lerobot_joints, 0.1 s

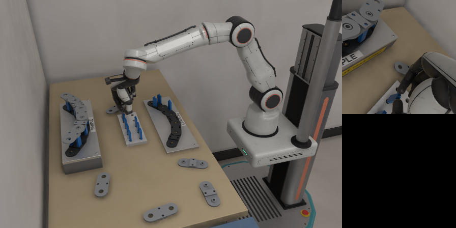R joints -1 23 82 -53 82 60, 692 -72 61, -4 13 -99, 30 -95 -13, 4, tips 24 48 154, 26 83 156, 9 62 98, -14 58 88, -30 57 79. Torso joints 354. Base. Camera 809 1116 828, -22 -81 -55, -96 27 0
{"j1.pos": -1.3, "j2.pos": 22.8, "j3.pos": 81.9, "j4.pos": -53.5, "j5.pos": 81.7, "j6.pos": 60.0, "grip.pos": 3, "thumb_x.pos": 24.1, "thumb_y.pos": 47.7, "thumb_z.pos": 154.2, "index_x.pos": 25.6, "index_y.pos": 83.2, "index_z.pos": 155.5, "middle_x.pos": 8.9, "middle_y.pos": 62.0, "middle_z.pos": 98.1, "ring_x.pos": -13.8, "ring_y.pos": 57.6, "ring_z.pos": 87.9, "little_x.pos": -30.3, "little_y.pos": 56.8, "little_z.pos": 79.1, "t1.pos": 354.1, "forward.pos": 0.0, "left.pos": 0.0, "turn_left.pos": 0.0}

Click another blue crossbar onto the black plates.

{"j1.pos": -1.3, "j2.pos": 22.7, "j3.pos": 81.7, "j4.pos": -53.5, "j5.pos": 82.0, "j6.pos": 59.4, "grip.pos": 0, "thumb_x.pos": 25.1, "thumb_y.pos": 53.2, "thumb_z.pos": 152.2, "index_x.pos": 26.6, "index_y.pos": 79.3, "index_z.pos": 154.5, "middle_x.pos": 8.9, "middle_y.pos": 62.0, "middle_z.pos": 94.1, "ring_x.pos": -13.8, "ring_y.pos": 58.5, "ring_z.pos": 83.9, "little_x.pos": -30.2, "little_y.pos": 57.7, "little_z.pos": 76.2, "t1.pos": 354.1, "forward.pos": 0.0, "left.pos": 0.0, "turn_left.pos": 0.0}
